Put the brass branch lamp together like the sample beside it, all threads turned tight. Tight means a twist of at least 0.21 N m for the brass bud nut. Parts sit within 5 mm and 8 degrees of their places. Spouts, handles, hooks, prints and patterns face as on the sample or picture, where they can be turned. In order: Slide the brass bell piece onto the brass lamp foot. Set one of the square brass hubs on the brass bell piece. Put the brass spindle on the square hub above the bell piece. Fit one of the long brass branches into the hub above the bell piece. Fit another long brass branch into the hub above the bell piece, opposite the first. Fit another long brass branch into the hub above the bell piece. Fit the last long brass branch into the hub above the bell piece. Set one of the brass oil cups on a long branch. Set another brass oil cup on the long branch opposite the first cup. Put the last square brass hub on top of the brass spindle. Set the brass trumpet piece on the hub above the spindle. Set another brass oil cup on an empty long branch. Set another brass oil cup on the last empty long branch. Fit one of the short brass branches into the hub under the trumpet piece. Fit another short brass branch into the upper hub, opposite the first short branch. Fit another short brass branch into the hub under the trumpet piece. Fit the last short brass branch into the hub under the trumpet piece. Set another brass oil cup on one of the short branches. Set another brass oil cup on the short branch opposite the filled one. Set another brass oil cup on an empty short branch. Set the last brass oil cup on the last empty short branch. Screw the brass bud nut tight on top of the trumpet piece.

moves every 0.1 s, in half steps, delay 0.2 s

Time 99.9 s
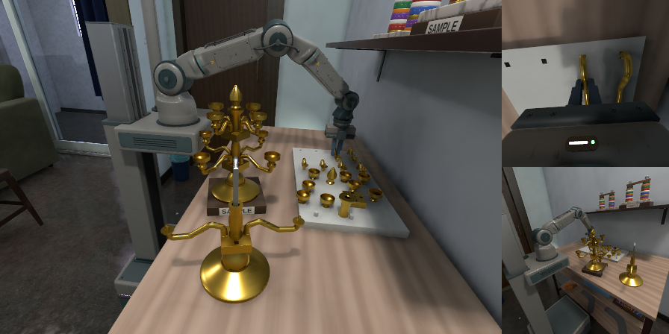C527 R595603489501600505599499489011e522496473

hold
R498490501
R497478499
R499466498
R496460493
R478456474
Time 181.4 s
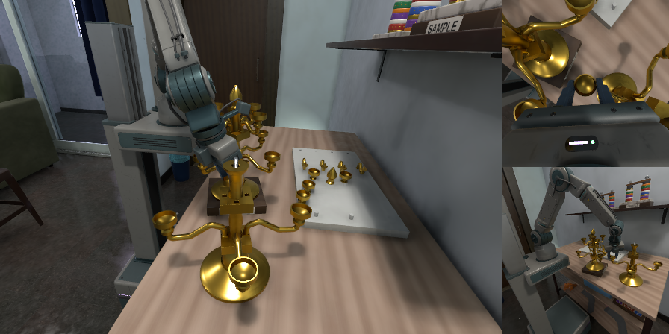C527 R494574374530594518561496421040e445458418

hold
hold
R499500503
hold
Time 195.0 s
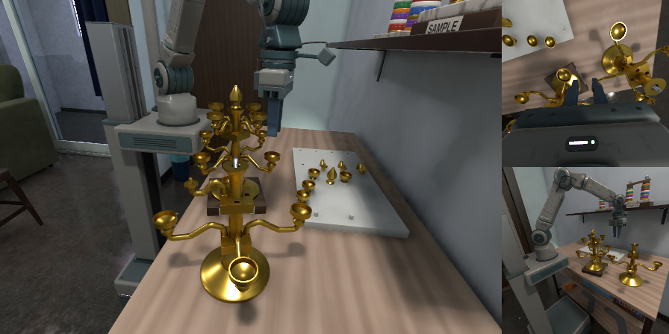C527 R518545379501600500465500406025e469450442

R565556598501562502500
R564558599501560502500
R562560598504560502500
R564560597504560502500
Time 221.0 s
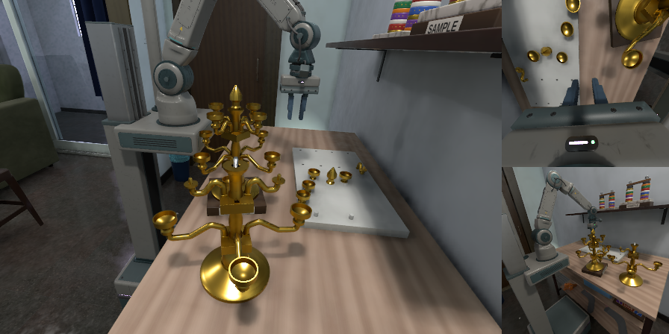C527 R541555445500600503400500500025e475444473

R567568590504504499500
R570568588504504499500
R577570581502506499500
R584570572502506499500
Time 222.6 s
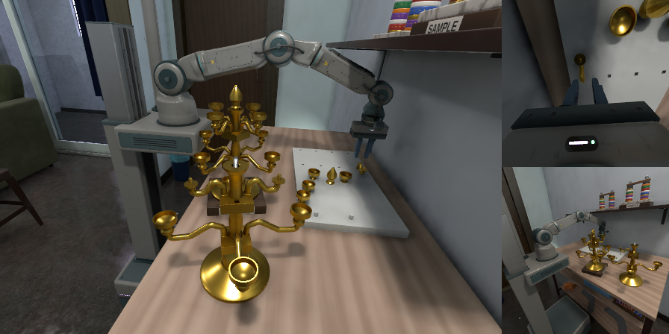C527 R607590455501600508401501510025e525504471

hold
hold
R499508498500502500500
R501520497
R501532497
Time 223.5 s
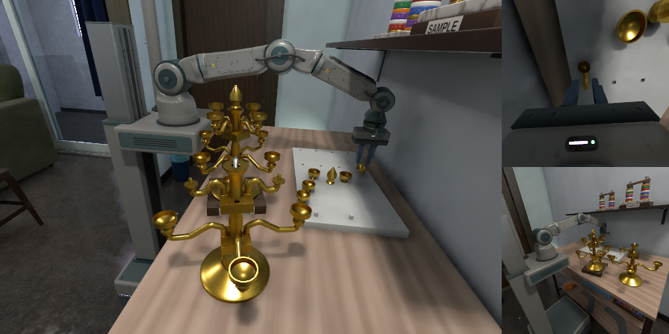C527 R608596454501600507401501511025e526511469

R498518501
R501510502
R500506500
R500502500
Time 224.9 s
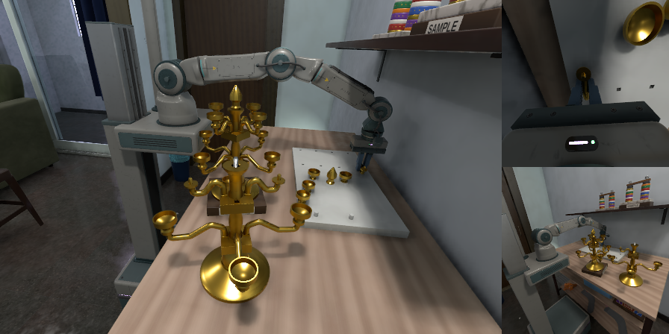C527 R609602454501600507401500512011e527516468

R461466499
R433468497
R403466488
R386462477
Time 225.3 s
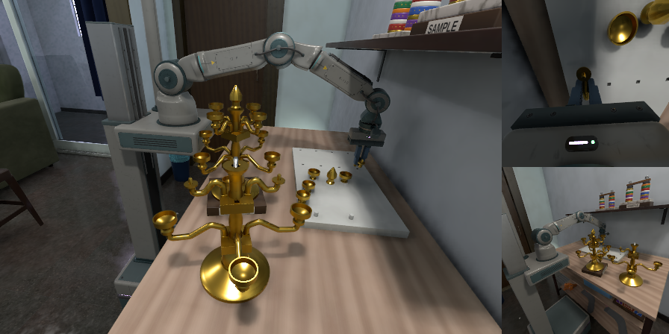C527 R603595454501600507401501512011e525505470

R382456463500498500500
R387454453498496501500
R392452442499494503500
R398450433499494503500
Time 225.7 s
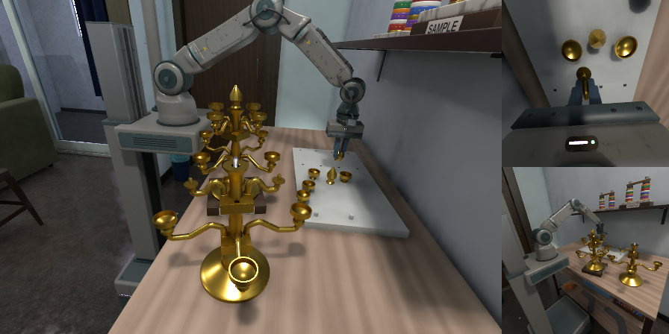C527 R580587448502600507401502511011e514480470

R405446422498494501500
R412444414498494501500
R420444409497492502500
R427444404497492502500
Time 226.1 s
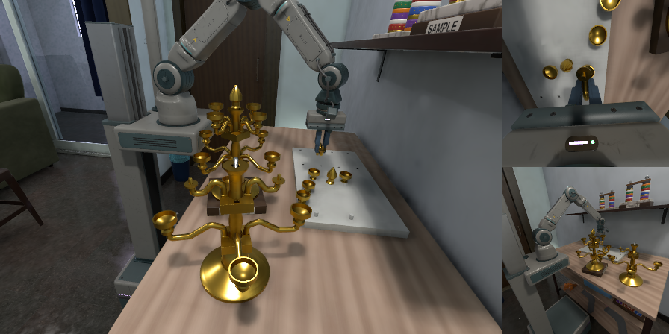C527 R559576433502600505400502506011e500464464

R433444403498494501500
R436444401498494501500
R440446396498492501500
R446446394498492501500
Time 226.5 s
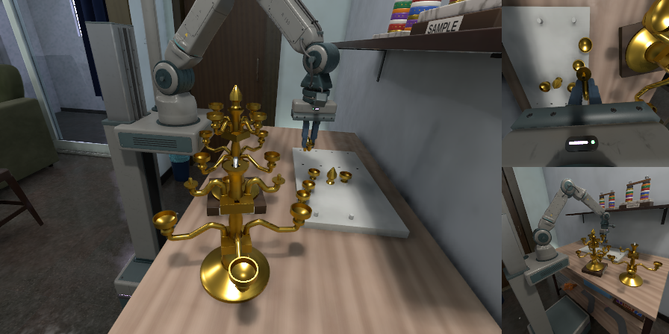C527 R544564413501600504400501501011e489456457

R451448391498494501500
R452450388497494499500
R454454387497494499500
R457456385497492499500
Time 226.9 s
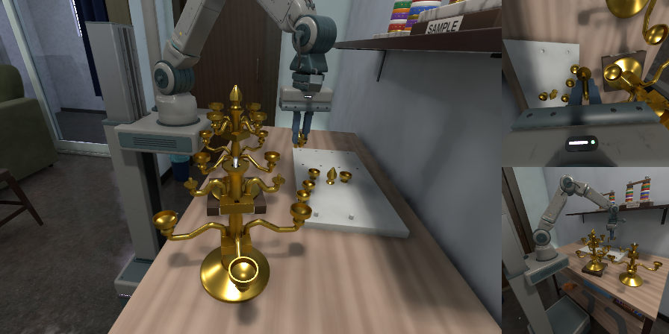C527 R533553390500600503400501495011e482454449

R460460382497492499500
R459464381497494499500
R456472380498496501500
R455482381498496501500
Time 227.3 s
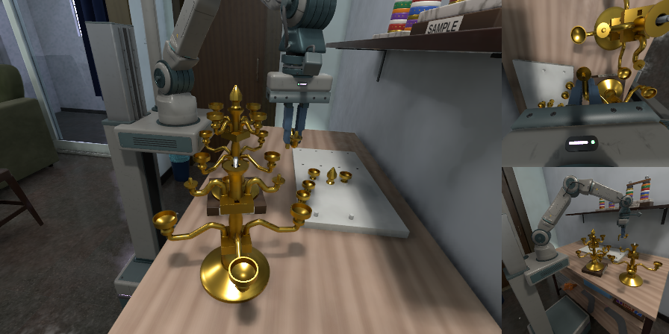C527 R524544365501600501401501490011e479458437

R451502383
R445520392497498499500
R444542419
R448554451
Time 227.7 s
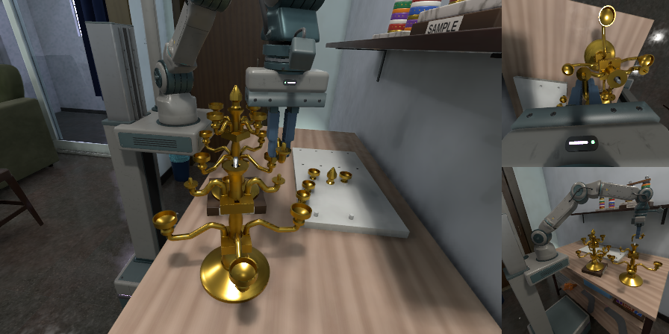C527 R514542339500600500401500488011e478470421

R462546479
R477530494
R490514499
hold
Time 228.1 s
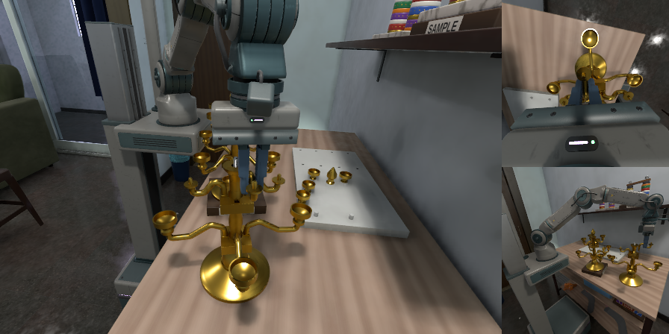C527 R504552330501600500401501487011e474478411

hold
hold
R498498501
R495500503
R491500504
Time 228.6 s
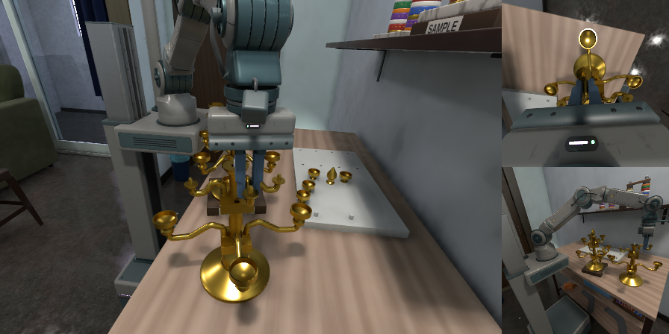C527 R503553330501600499401500487011e474478411

R489500502
R488500501
R489500502
R491502504
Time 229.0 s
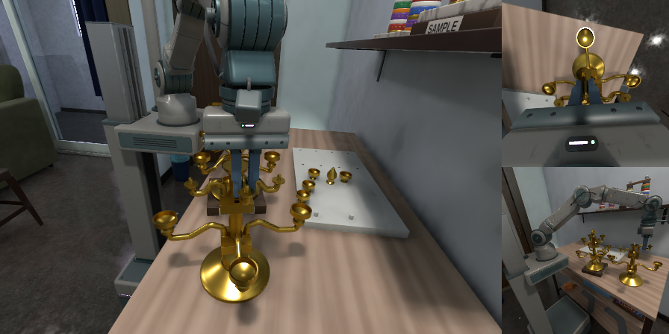C527 R501553330501600499401501487011e473477412

R492504503501502502500
R494506502
R497508499
R500510500
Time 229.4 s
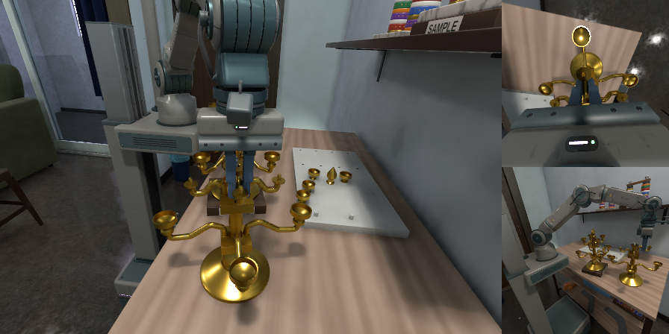C527 R500554330500600500401500488011e472476412

R501510502
R501510502
R500510500
R500510500502500499500
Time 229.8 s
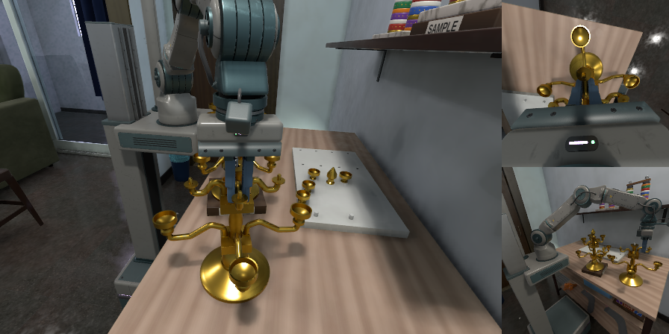C527 R499556330500600500401500488011e472477412

R500510500
R500510500503500501500
R500508500506498501500
R500506500
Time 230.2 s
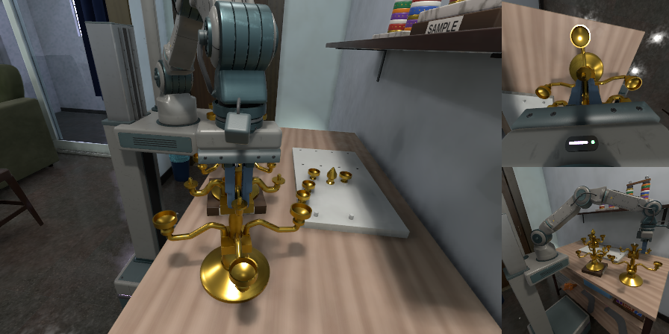C527 R499558330500600501401500488011e473478411

hold
hold
R499500503500500500514
hold
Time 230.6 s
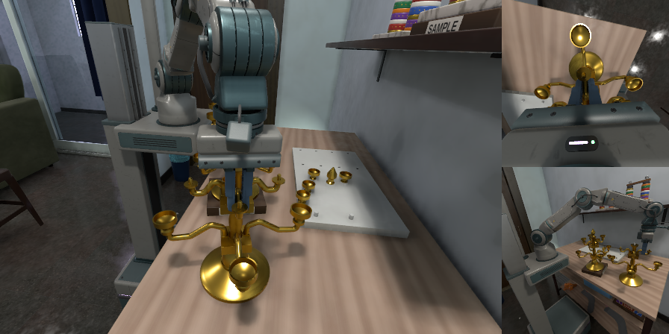C527 R499559330500600503401500487011e473480409

R500500500
hold
hold
hold
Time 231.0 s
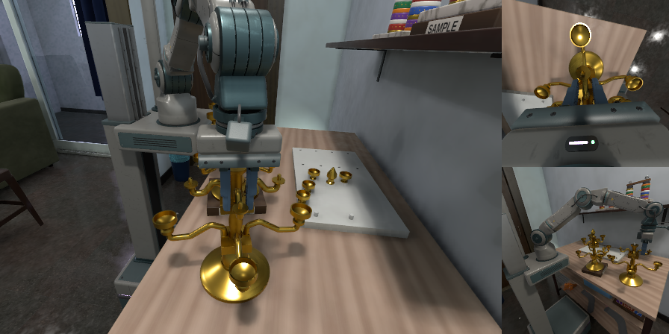C527 R499560330500600503401500487025e473480410

R500488500
R500474500
R501454502
R506440506
R521424517
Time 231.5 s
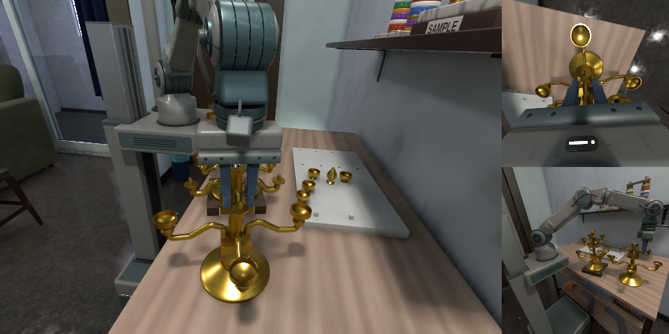C527 R499557330500600503401500487025e472479410

R538418535
R559434559
R574458578498502501531
R581490590493500500500
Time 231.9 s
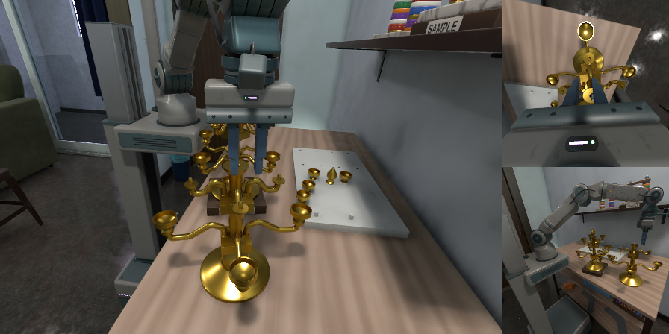C527 R504542334500600503401500487025e473474414

R578512592487500499500
R572532591483500497500
R569544589481500496500
R565556587482500498500
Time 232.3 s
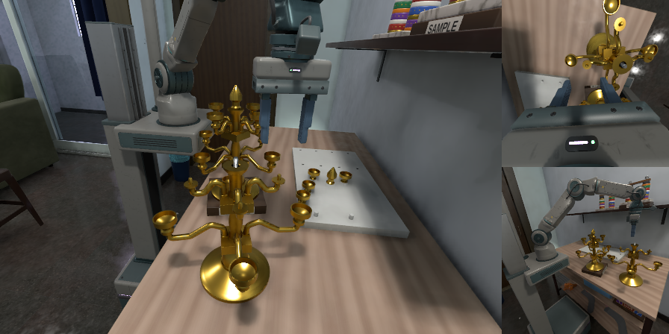C527 R520539352500600498401500488056e478463429

R559564586482500498500
R553572583479500497500
R546578580479500497500
R540584579481500496500
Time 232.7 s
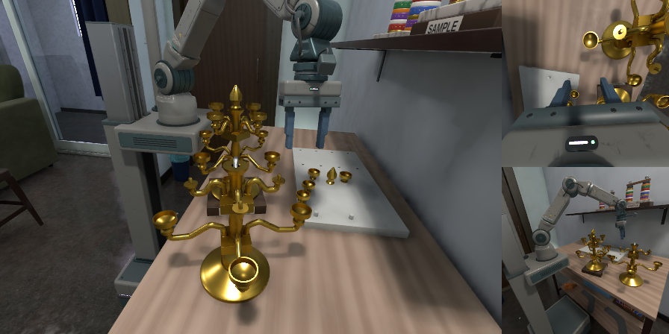C527 R533550371502599484401500488056e484457444

R535590575482500498500
R528594571483500499500
R521596568486500497500
R510588558492500498500
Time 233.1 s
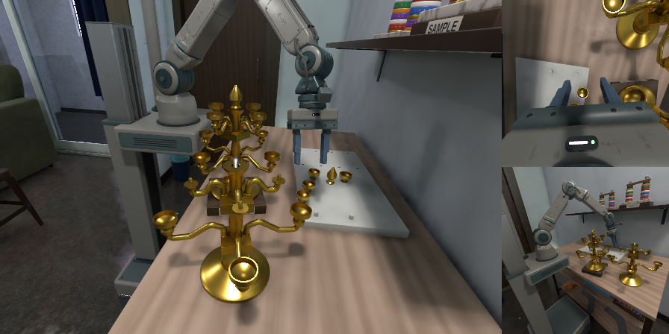C527 R542568388504595470401501488056e493459457

R502576547
R498556530
R497536517
R497516507
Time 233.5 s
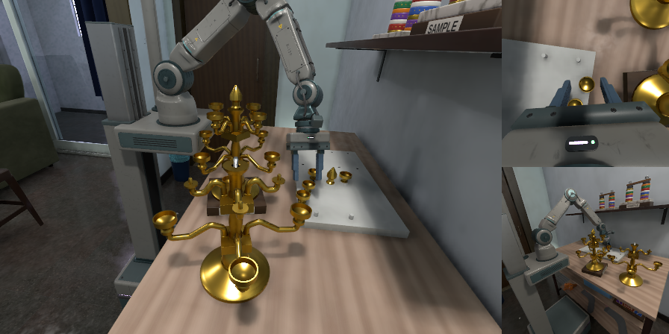C527 R545587401505593463401501488056e504467467

hold
hold
hold
R499508498500498500500
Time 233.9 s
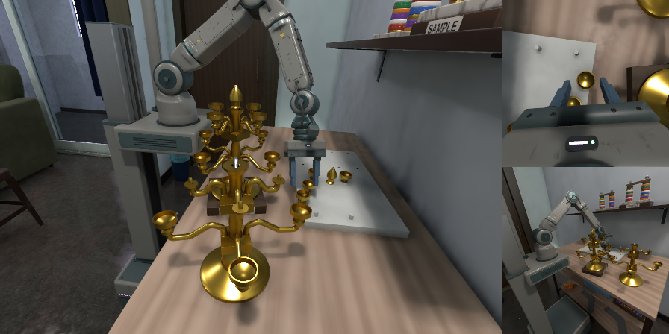C527 R544592403505593464401501488056e506469467

R498518497
R499530496
R501534494
R499530496
R499520496
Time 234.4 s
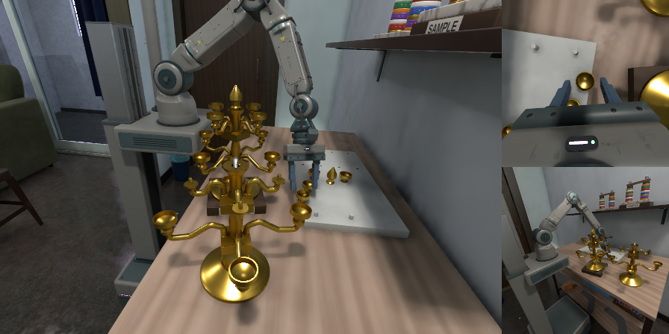C527 R544595402505593464401501487056e508472466

R501510497
R501506497
hold
hold
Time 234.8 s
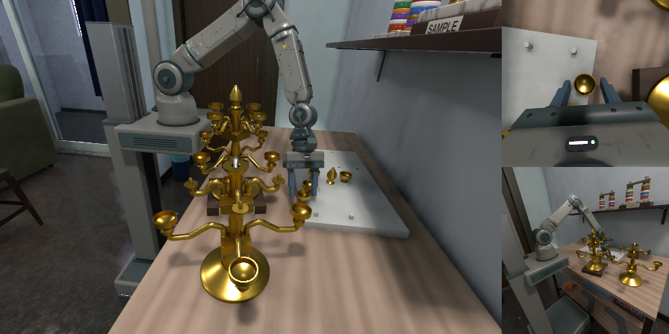C527 R544600401505593464401501487056e510475464

R500500500500500500460
R500500500500500500460
R500500500500500500460
R500500500500500500490
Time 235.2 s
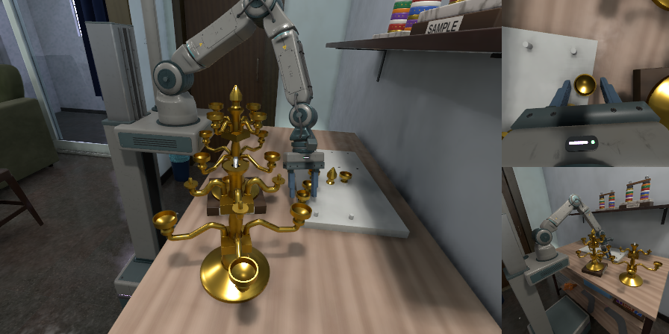C527 R544601401505593464401501487055e510475464

R500500500500500500490
R500500500500500500490
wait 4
R500486500
R500470500
R498442494
R497420485
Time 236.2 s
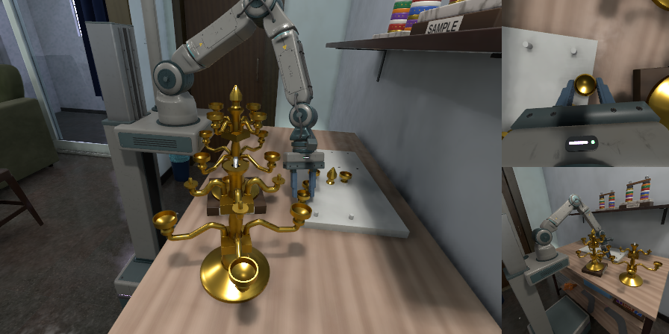C527 R544600401505593464401501487041e510475464

R495400467500498500500
R490392449502494499500
R486392432503492501500
R481400421503492501500
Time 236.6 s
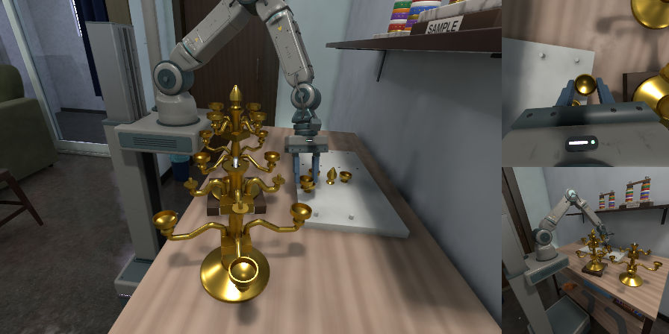C527 R544584398506593464401501486041e502465465

R477408415502492499500
R471416409502490499500
R462424403503490501500
R458432401503492501500
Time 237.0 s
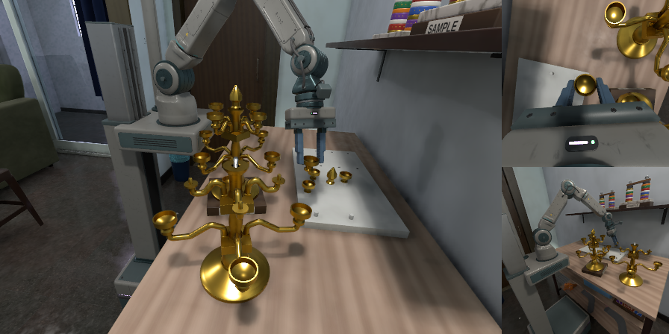C527 R540562382508593465402501480041e489456456

R451440398502492499500
R444450398502490499500
R434462397
R428472399500496500500
